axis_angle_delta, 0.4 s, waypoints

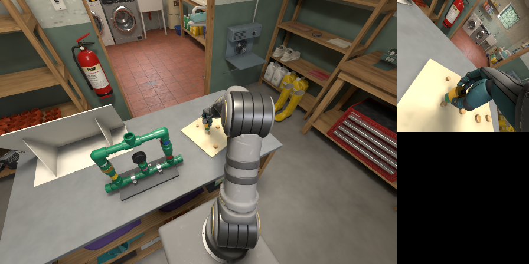R 506 -183 913, 1 0 -100, 100 -8 1, 25, tips 13 20 104, 21 57 105, 5 58 105. Base. Camera 9 122 1512, 58 -30 -75, -46 -89 0

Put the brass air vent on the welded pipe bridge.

position: 3.9 7.1 7.6; rotation: -0.01 0.00 -1.00 1.2; gripper: 1.0; thumb: 0.2 1.8 -0.5; index: -0.2 -1.0 -0.3; middle: 0.0 -0.9 -0.3
base: 0.0 0.0 0.0
